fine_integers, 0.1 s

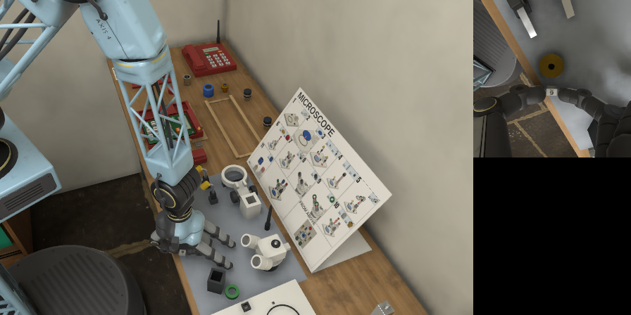R 329 -362 10, 0 0 -100, 64 -77 0, 17, tips 0 -21 158, 30 124 157, 0 19 160, -30 122 159. Base. Camera 21 -802 933, 51 46 -72, 70 -71 5
32933,-36159,1047,-29538,-10608,-81,1704,0,-2147,15808,3034,12437,15708,0,1887,16035,-3034,12242,15907,0,0,0

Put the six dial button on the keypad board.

32865,-36170,1039,-29532,-10612,-84,1244,0,-1797,15808,3034,12443,15754,0,1537,16035,-3034,12501,15667,1,0,-1
